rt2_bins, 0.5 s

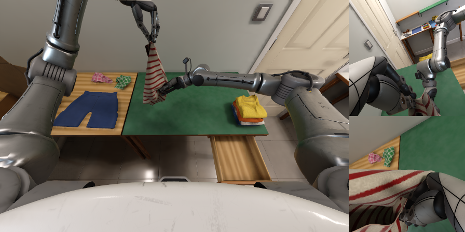R 609 75 1037, -44 87 -24, 74 19 -65, 0, tips 18 49 135, 26 57 136, 6 44 131, -11 51 131. L 635 90 1286, -13 -14 -98, -32 94 -9, 0, tips 17 -43 135, 25 -55 136, 9 -53 136, -11 -51 131. Base. Head 0 56. Camera 128 0 1497, 55 0 -83, 0 -100 0

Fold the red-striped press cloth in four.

0 125 114 126 132 116 126 255 128 128 128 128 128 128 128 128 128 128 128 128 127 129 126 128 128 143 254 128 128 128 128 128 128 128 128 128 128 128 128 128 128 128 128 128
